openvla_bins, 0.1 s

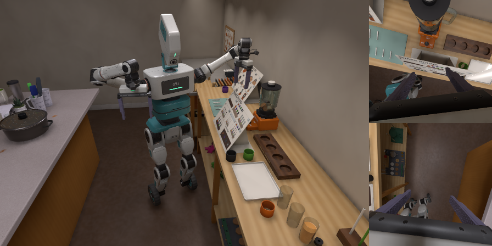R -242 -35 1180, 2 86 51, -100 4 -4, 128. L 369 -254 1496, 2 86 51, 43 46 -78, 100. Base. Camera 932, -2 -86 -51

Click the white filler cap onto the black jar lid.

done
